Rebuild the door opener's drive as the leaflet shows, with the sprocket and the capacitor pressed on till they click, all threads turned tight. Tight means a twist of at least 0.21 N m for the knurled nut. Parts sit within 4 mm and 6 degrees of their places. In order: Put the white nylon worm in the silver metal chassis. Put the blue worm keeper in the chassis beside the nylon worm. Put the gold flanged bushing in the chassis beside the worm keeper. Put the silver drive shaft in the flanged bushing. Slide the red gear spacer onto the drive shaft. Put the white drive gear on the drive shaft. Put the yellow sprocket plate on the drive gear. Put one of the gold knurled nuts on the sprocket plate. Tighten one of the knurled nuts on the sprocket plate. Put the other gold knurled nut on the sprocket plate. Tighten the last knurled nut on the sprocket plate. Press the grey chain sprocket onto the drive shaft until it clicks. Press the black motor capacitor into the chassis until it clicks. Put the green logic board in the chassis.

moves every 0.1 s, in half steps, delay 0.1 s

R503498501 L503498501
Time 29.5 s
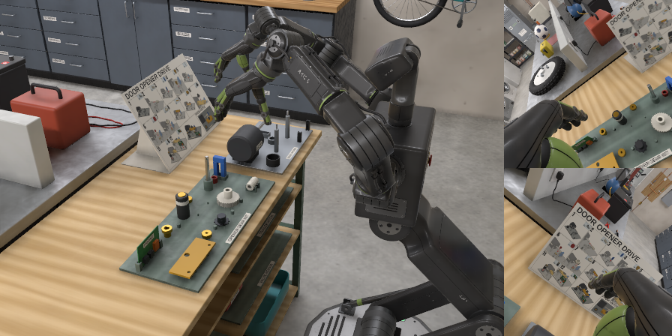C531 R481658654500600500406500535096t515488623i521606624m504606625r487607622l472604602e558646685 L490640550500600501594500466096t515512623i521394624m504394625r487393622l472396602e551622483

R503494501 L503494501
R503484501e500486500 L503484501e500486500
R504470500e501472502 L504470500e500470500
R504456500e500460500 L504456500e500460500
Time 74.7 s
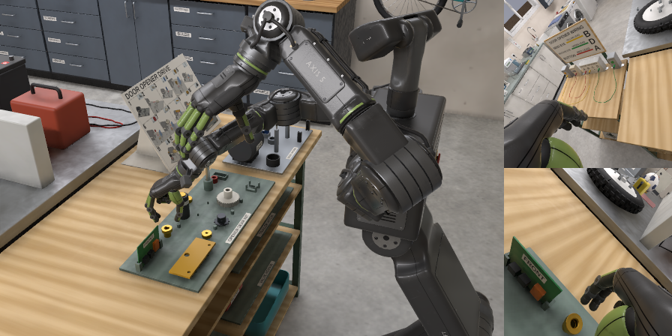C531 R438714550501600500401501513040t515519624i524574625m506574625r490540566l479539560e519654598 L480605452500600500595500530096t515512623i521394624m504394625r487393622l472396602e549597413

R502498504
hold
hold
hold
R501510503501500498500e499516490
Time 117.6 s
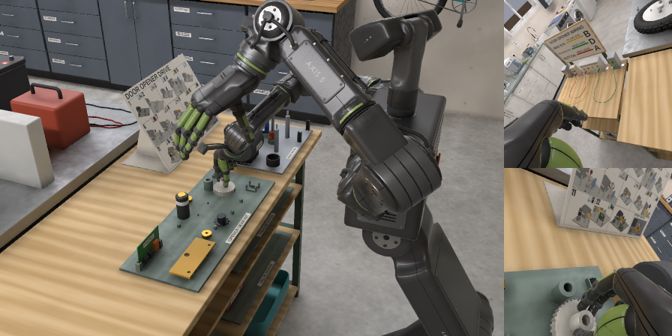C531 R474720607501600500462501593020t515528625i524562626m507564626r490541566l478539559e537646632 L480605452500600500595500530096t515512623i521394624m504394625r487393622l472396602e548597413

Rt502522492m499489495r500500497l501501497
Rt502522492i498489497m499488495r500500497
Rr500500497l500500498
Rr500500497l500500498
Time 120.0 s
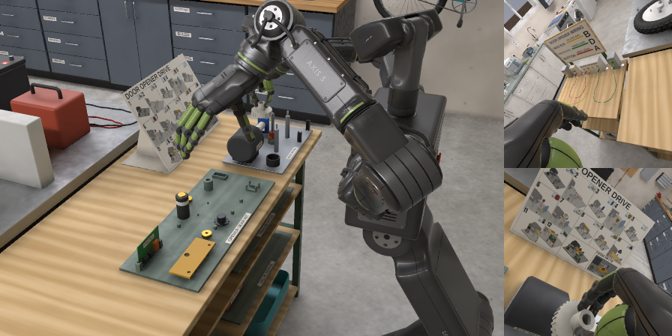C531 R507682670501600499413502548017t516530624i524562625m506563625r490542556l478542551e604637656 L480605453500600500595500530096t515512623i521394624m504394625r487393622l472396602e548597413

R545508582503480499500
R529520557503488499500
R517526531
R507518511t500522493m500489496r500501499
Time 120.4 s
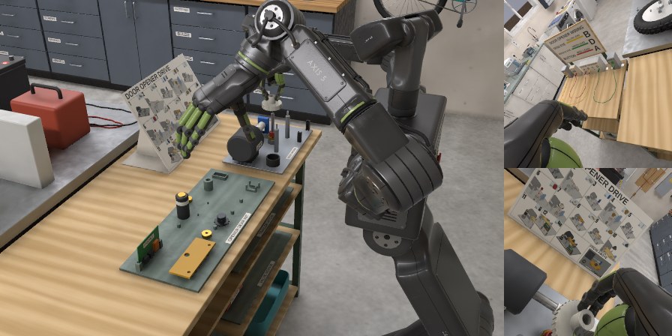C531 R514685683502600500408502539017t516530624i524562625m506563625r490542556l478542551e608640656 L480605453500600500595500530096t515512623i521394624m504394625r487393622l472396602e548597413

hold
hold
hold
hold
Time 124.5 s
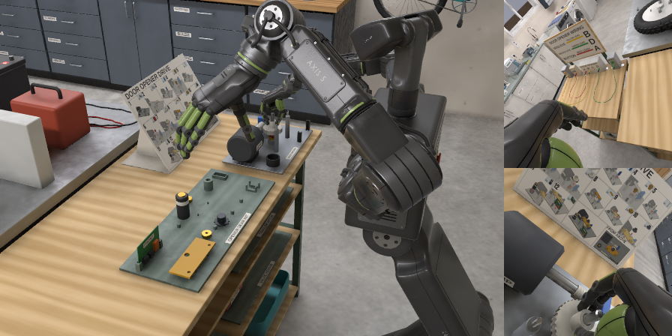C531 R515708683502600499408503538018t515530624i524562625m506563626r490543556l478542551e608644656 L480605453500600500595500530096t515512623i521394624m504394625r487393622l472396602e548597413

Rt500497500i500504500m500504500
Rt500497500i500505500m500505500
hold
Rt500499500i500503500r500499502l500499502
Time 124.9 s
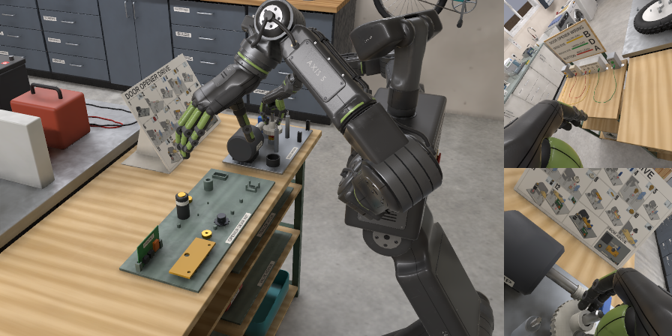C531 R515708683502600499407503537027t515525624i524566626m506568626r490543556l478542551e607644656 L480605453500600500595500530096t515512623i521394624m504394625r487393622l472396602e548597413

Rm500500499r500499504l501498503
R501494498t500496500i500506500m500505499r501497505l501497504
R501476494t500484500i500517500m500516499r500499506l501499504
R501456487t501479500i500521500m500521500l500500503
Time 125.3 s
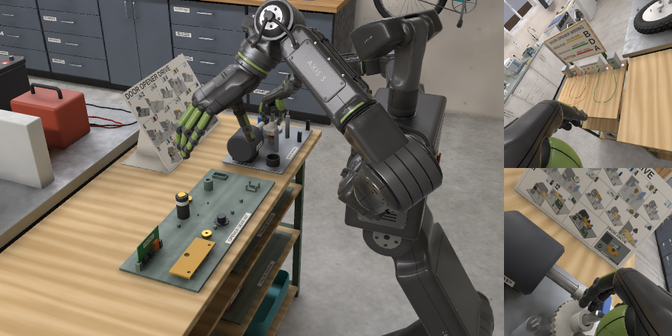C531 R515708683502600499407503537031t514524624i524570626m506570625r490541560l478539554e607644656 L480605453500600500595500530096t515512623i521394624m504394625r487393622l472396602e548597413

R498446460500502500500r500501503l500500503e512486495
R494450427500506500500r500500502
R487464400498510499500t500497500r500500502
R482480385498512499500l501500501
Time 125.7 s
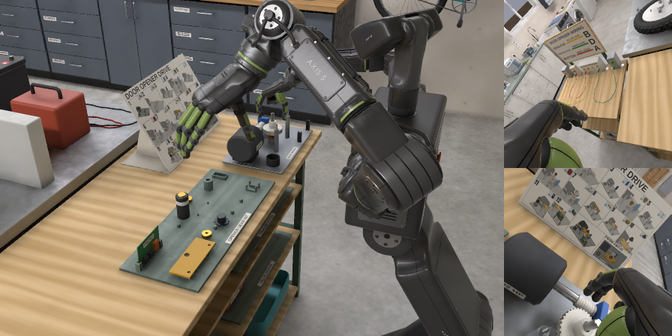C531 R514699675502600499408502539072t515504624i524590626m506590625r490541565l478539558e610642655 L480605453500600500595500530096t515512623i521394624m504394625r487393622l472396602e548597413

R472490377498514499500r500500501
R467498379498514499500e443486506
R462504380498514499500e423480505
R459508385498516499500e408476502
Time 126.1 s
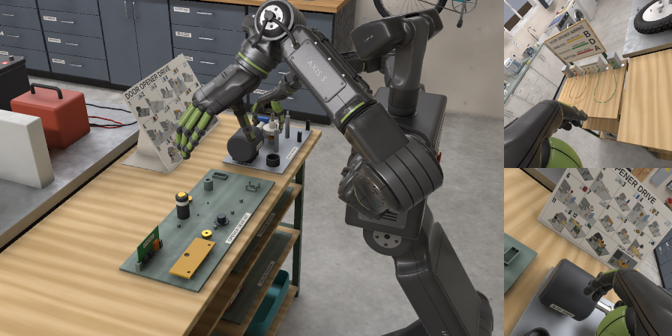C531 R509696650502600499413502548073t515503624i524591626m506591625r490541566l479539559e604640656 L480605453500600500595500530096t515512623i521394624m504394625r487393622l472396602e548597413

R451512386498516499500
R447512390500516500500
R442512389498514499500
R441512396498514499500
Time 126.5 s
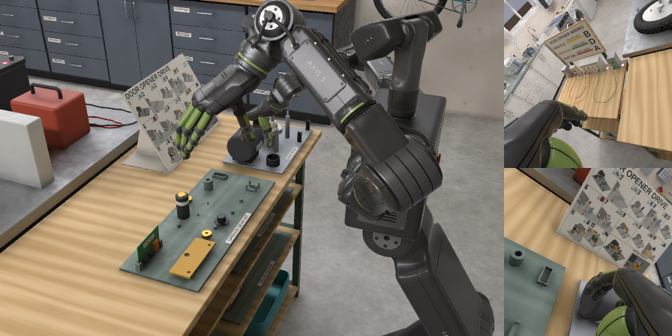C531 R499698626502600499419502558073t515503624i524591626m506591625r490541566l479539559e581636655 L480605453500600500595500530096t515512623i521394624m504394625r487393622l472396602e548597413

R443512408498512499500e383492454
R447510425500508500500e401494451
R458508445500504500500
R472506465500502500500
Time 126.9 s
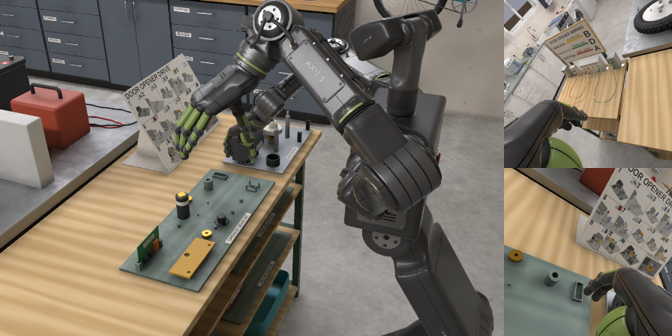C531 R486701606502600499424503565073t515503624i524591626m506591625r490541566l479539559e556635646 L480605453500600500595500530096t515512623i521394624m504394625r487393622l472396602e548597413

R487500483
hold
hold
hold
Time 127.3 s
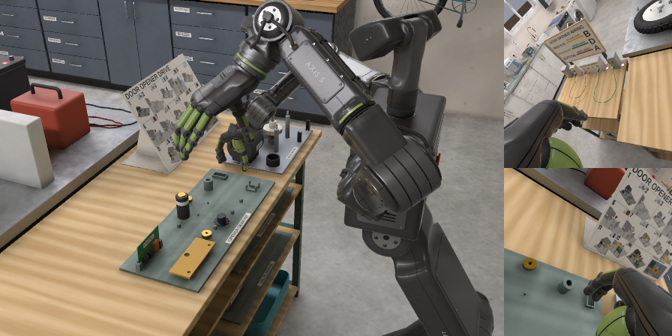C531 R482702601503600499425503566073t515503624i524591626m506591625r490541566l479539559e549635642 L480605452500600500595500530096t515512623i521394624m504394625r487393622l472396602e548597413

hold
hold
R502498504
R504498505
hold
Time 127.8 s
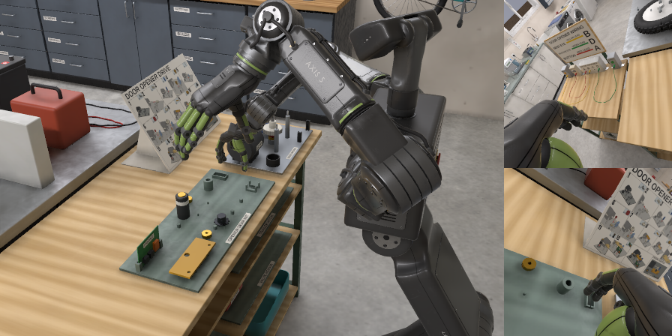C531 R482702602503600499425503566073t515503624i524591626m506591625r490541566l479539559e549635642 L480605452500600500595500530096t515512623i521394624m504394625r487393622l472396602e548597413

hold
hold
B500500503
B501500513
B501500529
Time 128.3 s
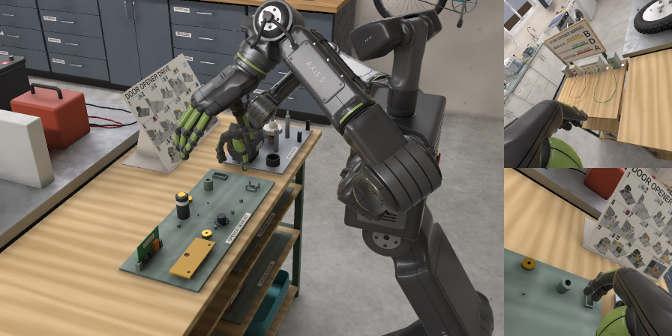C531 R482702602503600499424503565073t515503624i524591626m506591625r490541566l479539559e549635642 L480605452500600500595500530096t515512623i521394624m504394625r487393622l472396602e549597413

B502500545
R503498499 B502499557
B503499565
B503499570
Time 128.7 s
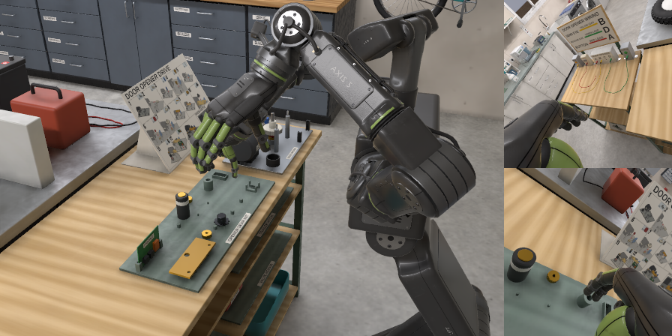C531 R472702589503600499417503556073t515503624i524591626m506591625r490541566l479539559e535635637 L489605441500600500591500542096t515512623i521394624m504394625r487393622l472396602e562597410

B503500571
B503500567
B503500558
B502499548
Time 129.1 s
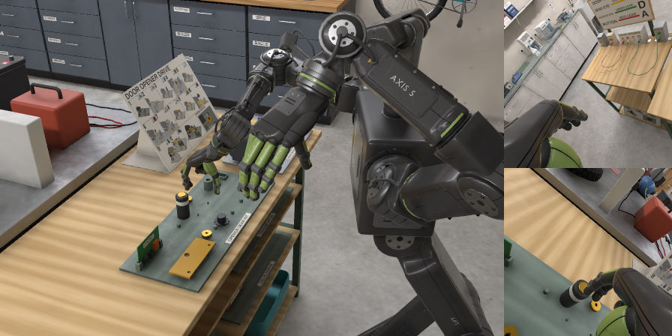C531 R460702566503600500407503538073t515503624i524591626m506591625r490541566l479539559e511635626 L507605424500600500580500560096t515512623i521394624m504394625r487393622l472396602e584597408

B501499534
B501500518
hold
hold
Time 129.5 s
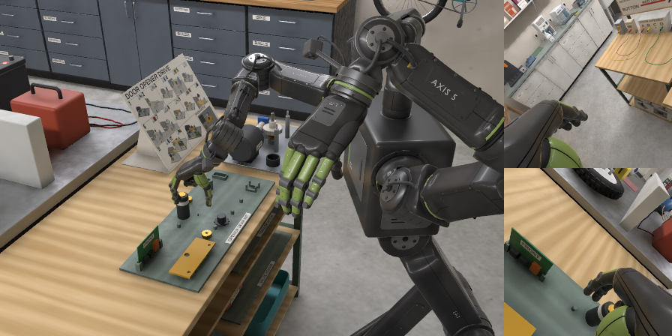C531 R456702552503600500404503527073t515503624i524591626m506591625r490541566l479539559e500635618 L517605416500600500573500568096t515512623i521394624m504394625r487393622l472396602e596597410

hold
hold
hold
R503482491
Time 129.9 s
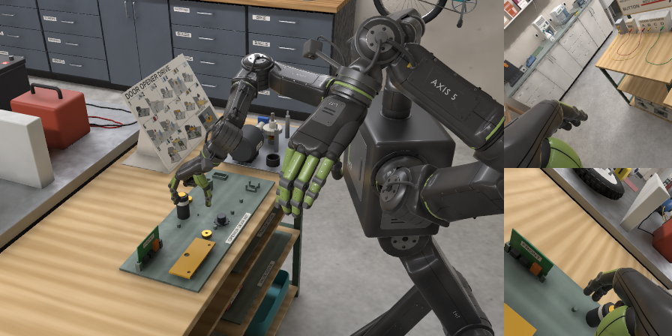C531 R455702552503600500404503527073t515503624i524591626m506591625r490541566l479539559e500635618 L517605416500600500574500568096t515512623i521394624m504394625r487393622l472396602e596597410

R505470475500502500500
R507482449500506500500
R507506425500508500500
R507530408501510502500e460514403
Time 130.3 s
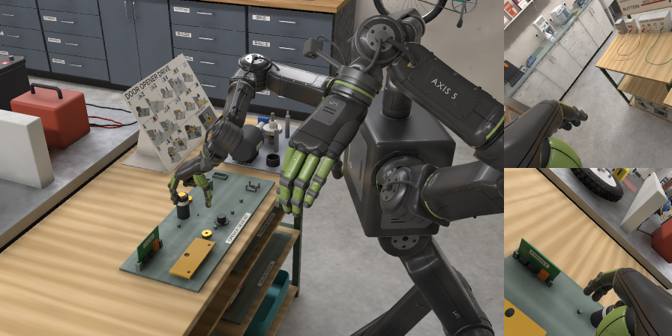C531 R456699542503600500405502531073t515503624i524591626m506591625r490541566l479539559e495635608 L517605417500600500573500568096t515512623i521394624m504394625r487393622l472396602e596597410

R508544405501510502500e465522396
R506552421501510502500
R506554442498508501500
R505548468498506501500
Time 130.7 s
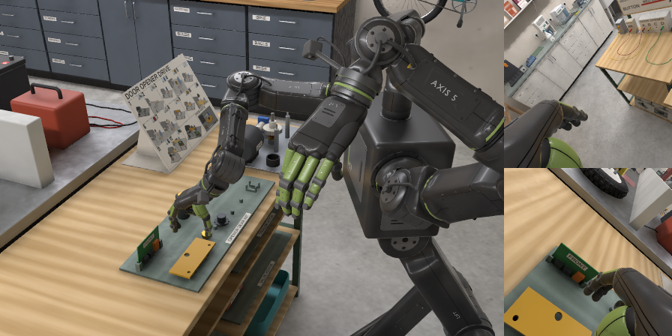C531 R457709526502600501407501537073t515503624i524591626m506591625r490541566l479539559e490639592 L517605416500600500573500568096t515512623i521394624m504394625r487393622l472396602e596597410

R503538486
R502520496
R503506501
hold
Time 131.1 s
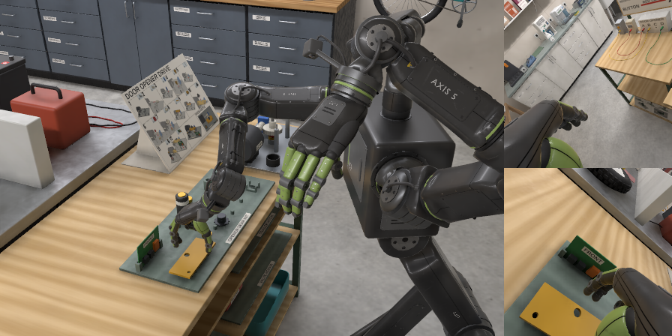C531 R457716523502600501408501539073t515503624i524591626m506591625r490541566l479539559e489645586 L517605417500600500574500568096t515512623i521394624m504394625r487393622l472396602e596597410

hold
R499510506
R497522507
R499530506
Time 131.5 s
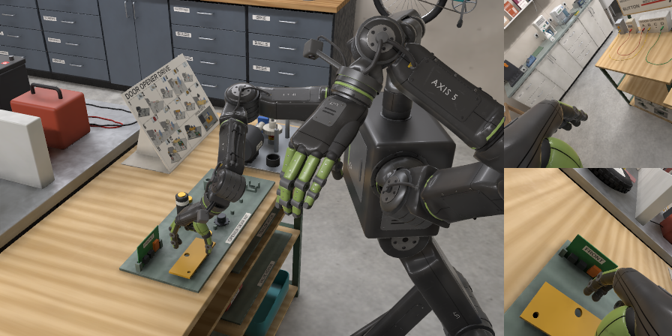C531 R457717523502600501408501538073t515503624i524591626m506591625r490541566l479539559e489645586 L517605416500600500573500568096t515512623i521394624m504394625r487393622l472396602e596597410

R501532504499500503500
R501526502e500510493
R503518501
R503508501500500500500
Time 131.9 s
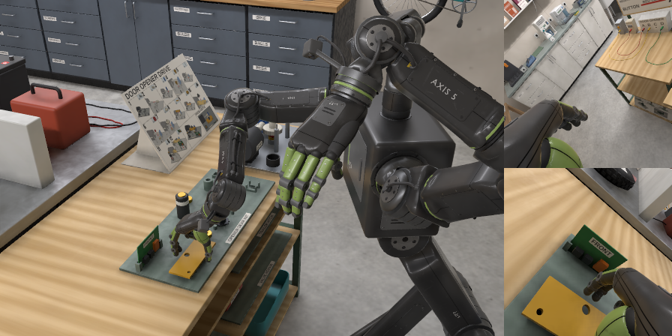C531 R457724523501600500408500538073t515503624i524591626m506591625r490541566l479539559e489649585 L517605416500600500574500568096t515512623i521394624m504394625r487393622l472396602e596597410

hold
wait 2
Rt500512500i500489500m500488500
hold
Rt500511500i500489500m500488500
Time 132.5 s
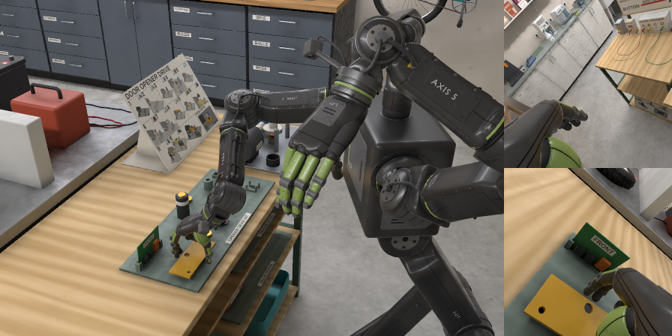C531 R457725523501600500408501538067t515505625i524588626m506588626r490541566l479539559e489650585 L517605416500600500574500568096t515512623i521394624m504394625r487393622l472396602e596597410

Rt500499500i499500500m500499500
Rt501513499i499495499m500494498r500500499l500500499
Rt502527495i499488498m500488496r500500497l500500497
R502498503t503537491i499483497m499483495
Rt502535492r500500497l501500497
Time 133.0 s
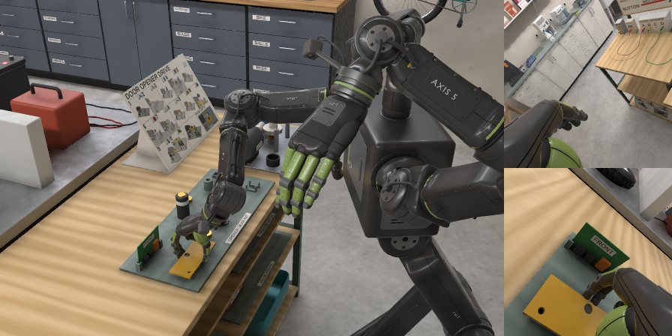C531 R457725523501600500408501538054t515512624i524581625m507581625r490541564l479539557e489650585 L517605416500600500573500568096t515512623i521394624m504394625r487393622l472396602e596597410

Rt502537491i498480497m499480495r500500497
Rr500500497l501501498
Rr500500497l500501498
hold
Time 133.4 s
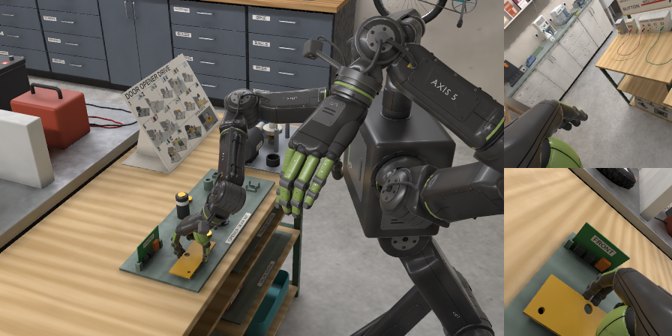C531 R457725523501600500408501538054t515512625i524581625m506581625r490540560l479540555e489650585 L517605416500600500574500568096t515512623i521394624m504394625r487393622l472396602e596597410

Ri499481497m500481495r500501497l500500498
R502486503
R503468505
R505450521i498482497r499501498l500501499
R512442553
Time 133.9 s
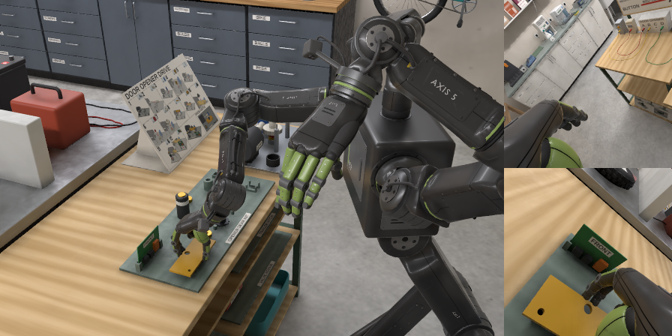C531 R457722524501600500408501538054t515512625i524580625m507581625r490541557l479540552e489648586 L517605416500600500574500568096t515512623i521394624m504394625r487393622l472396602e596597410

R518444582e515458579
R523452601r500501499l500501499e526462594
R527458610e537468603
R528464612e547476608
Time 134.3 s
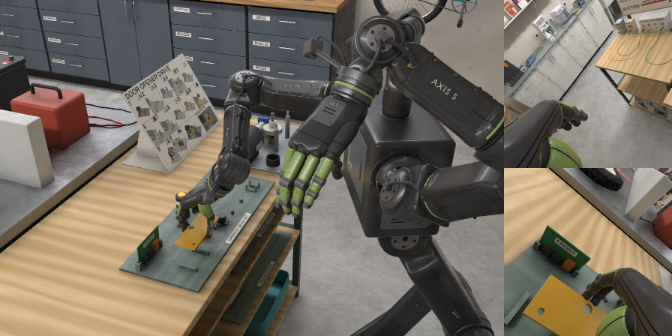C531 R460711539500600500408500538054t515512625i524580625m507581625r490542556l478541551e493640602 L517605416500600500573500568096t515512623i521394624m504394625r487393622l472396602e596597410

R531466612e559476607
R532470611e568482603
R535472612e582488606
R535472612e593494601
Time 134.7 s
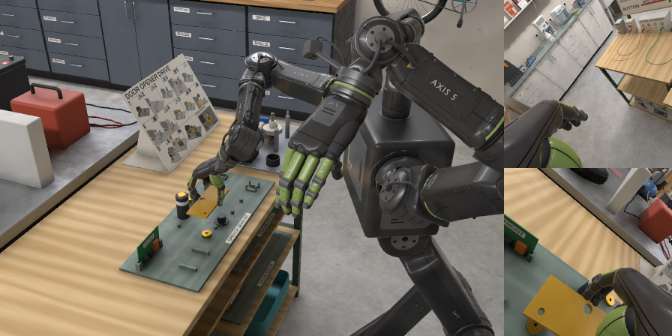C531 R466705563501600500408501539054t515512625i524580625m507581625r490543556l478542551e505636625 L517605416500600500574500568096t515512623i521394624m504394625r487393622l472396602e596597410

R538476612e605502593
R538474612e618508587
R540476611e626520574
R540474611500500500500e639524565
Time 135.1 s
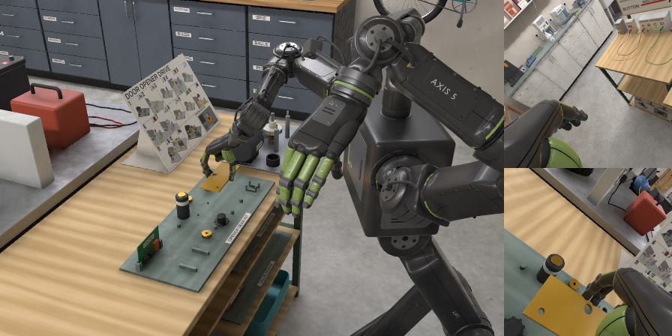C531 R474700586501600500408501538054t515512625i524580625m507581625r490543556l478542551e527636646 L517605417500600500574500568096t515512623i521394624m504394625r487393622l472396602e596597410

R541478610e643536553
R545478608
R546478609
R546480609
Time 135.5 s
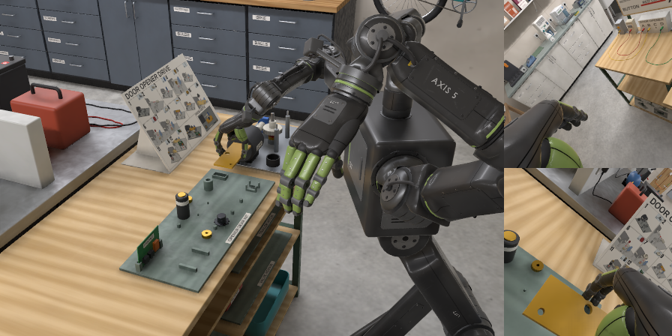C531 R483696610501600499408502538054t515512625i524580625m507581625r490543556l478542551e557644657 L517605417500600500574500568096t515512623i521394624m504394625r487393622l472396602e596597410

R546480609
R547482608e608550481
R551484606
R550484604
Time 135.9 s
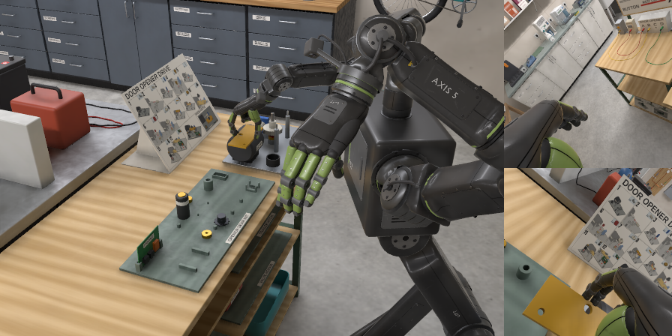C531 R493693633502600499408502538054t515512625i524580625m507581625r490543556l478542551e584654656 L518605417500600500574500568096t515512623i521394624m504394625r487393622l472396602e596597410

R552486605
R553486606e555526474
R554490604t504537490m499481495
R555494601
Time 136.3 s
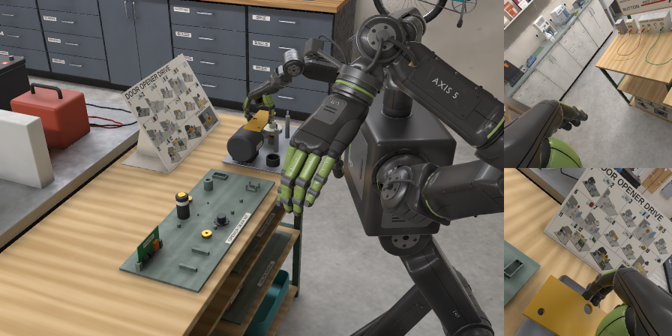C531 R504690656502600499408503538054t515512625i524580625m507581625r490543556l478542551e599660650 L518605417500600500574500568096t515512623i521394624m504394625r487393622l472396602e596597409

R553498595
R548504584e518512488
R537510564
R525518541
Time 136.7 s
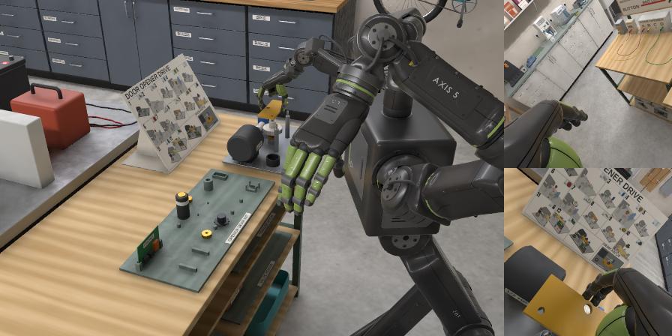C531 R515691677502600498408503538053t516512625i524581625m506581625r490543556l478542551e605663646 L518605417500600500574500568096t515512623i521394624m504394625r487393622l472396602e596597410

R512516518
R503506505
hold
hold
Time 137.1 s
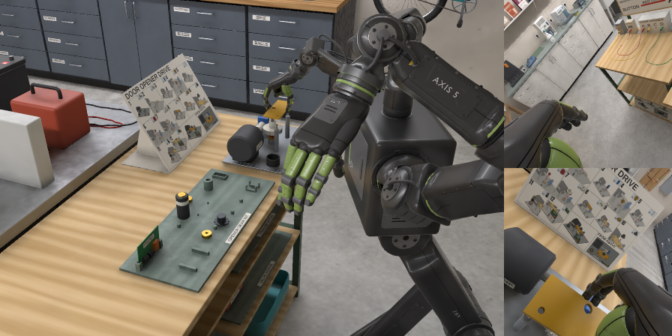C531 R519695683502600498407503538053t516512625i524581625m506581625r490543556l478542551e606664645 L518605417500600500574501568096t515512623i521394624m504394625r487393622l472396602e596597410

hold
hold
hold
R494496495
R493494493
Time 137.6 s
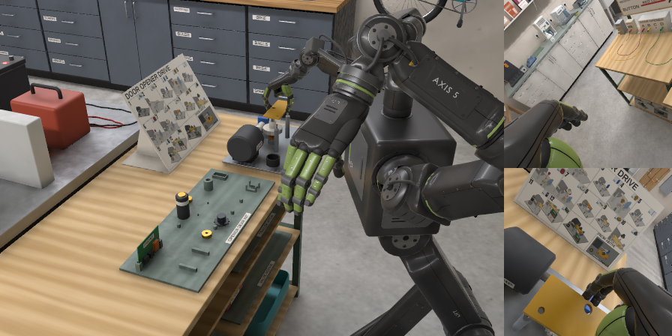C531 R519695683503600498408503538053t516512625i524581625m506581625r490543556l478542551e606664645 L518605417500600500574500568096t515512623i521394624m504394625r487393622l472396602e596597410

Rt502537490
hold
hold
R498498497
R497500495503500501500
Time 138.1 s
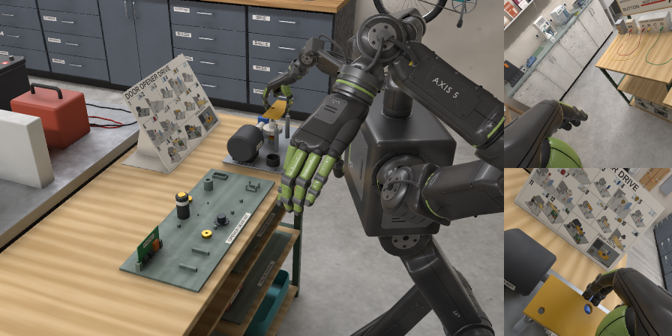C531 R519695682503600499408503538053t515512624i524581625m506581625r490543556l478542551e606664646 L518605417500600500574500568096t515512623i521394624m504394625r487393622l472396602e596597410

R495502493
R497504495
R498506497
R501506497
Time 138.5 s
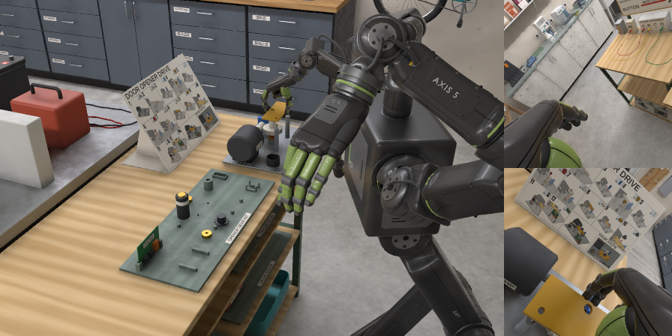C531 R518696682502600500407502538053t515512624i524581625m506581625r490543556l478542551e607664645 L518605417500600500574500568096t515512623i521394624m504394625r487393622l472396602e596597410

R501506497
R499506498
R496506498
R496506498
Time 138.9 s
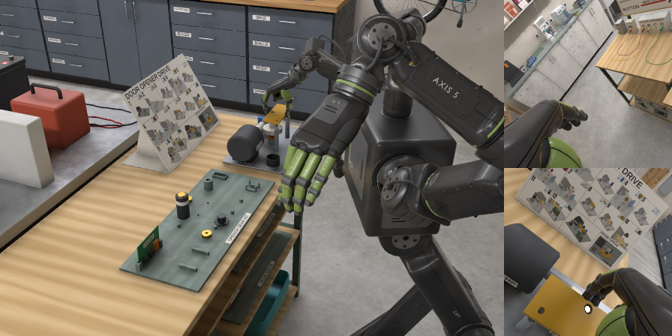C531 R519698682502600500408502538053t515512624i524581625m506581625r490543556l478542551e607664645 L518605417500600500574500568096t515512623i521394624m504394625r487393622l472396602e596597410

R498506497
R499504498
R499504498
R499504498t501537490i499482497
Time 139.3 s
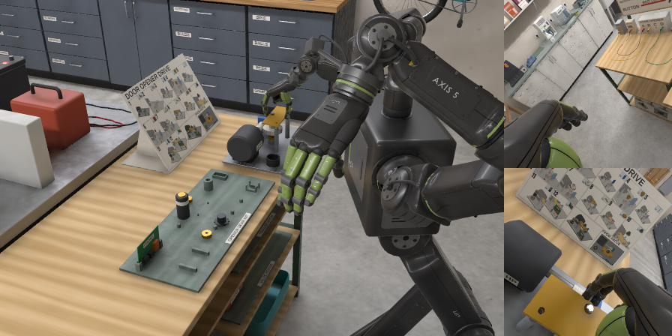C531 R518701682502600499408502538053t515512624i524581625m506581625r490543556l478542551e607665645 L518605417500600500574500568096t515512623i521394624m504394625r487393622l472396602e596597410

R498506497e499508498
R498506497
R498504497
R499504498
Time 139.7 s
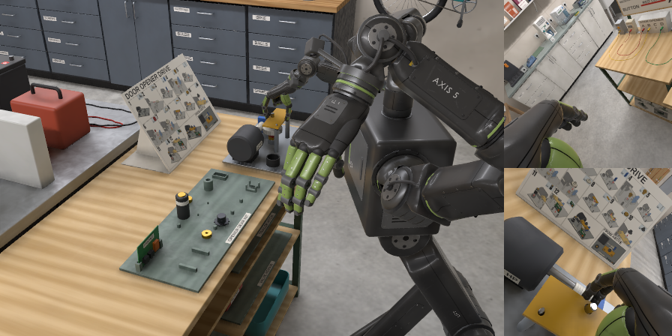C531 R518703682502600499408502538053t514512624i524580625m506581625r490543556l478542551e607666644 L518605417500600500574500568096t515512623i521394624m504394625r487393622l472396602e596597410

R499506498
R499506498
R498504497
hold
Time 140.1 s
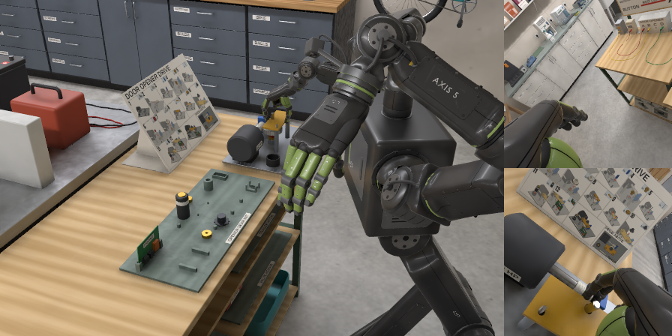C531 R518705682502600499408502538053t514512624i524581625m506581625r490543556l478542551e608666644 L518605417500600500574500568096t515512623i521394624m504394625r487393622l472396602e596597410

hold
R498498497t502528494i499486498m499485497
Rt501510499i500495500m500495499
Rt500499500i500501500m500501500
Rt500497500i500503500m500503500
R499498498500498500500t500496500i500505500m500505500
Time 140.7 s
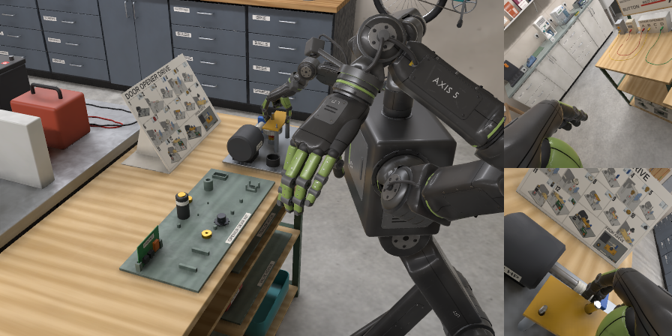C531 R518705682502600500408502538057t514510624i524582625m506582625r490543556l478542551e608666644 L518605417500600500574500568096t515512623i521394624m504394625r487393622l472396602e596597410

Rt501496500i500505500r500500503l500499504
Rt501499500i500501500m500501500r500499503l500499503
Rt501501500i500498500m500498500r500498507l501498505
Rr500499503l500500503
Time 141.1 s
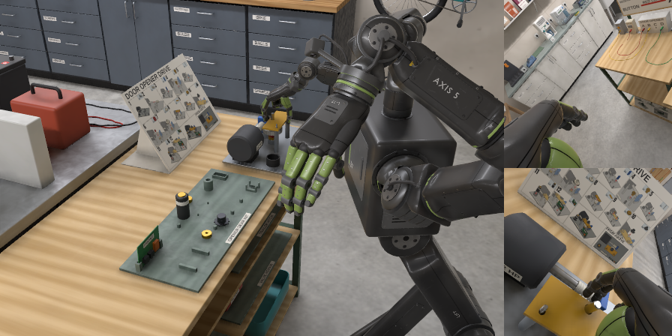C531 R518705682502600499407502537064t514507624i524586625m506586625r490542559l478541554e608666644 L518605417500600500574500568096t515512623i521394624m504394625r487393622l472396602e596597410

Rt500502500r500500502l500501503
Rr500500502l500500502
Rt500501500
Rr500500502
Rr500500502l501500501
Rr500500502
